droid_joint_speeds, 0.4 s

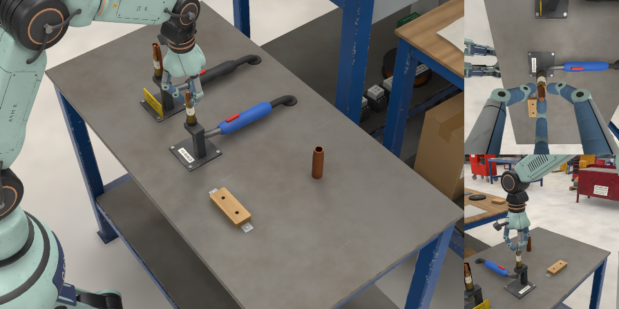R joints -31 16 98 -5 57 39, 406 246 996, 0 1 -100, 100 -10 0, 21, tips 0 -19 147, 16 9 147, -16 9 147. Torso joints 233. Base. Camera 323 -964 2081, 10 67 -73, 98 -20 -5

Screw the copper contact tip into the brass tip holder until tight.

[-0.01, 0.01, -0.01, -0.02, 0.01, -1.86, 0.85, 0.000, 0.000, 0.000, 0.000, 0.000, 0.000, 0.000, 0.000, 0.000, 0.000, 0.000, 0.000, 0.000]
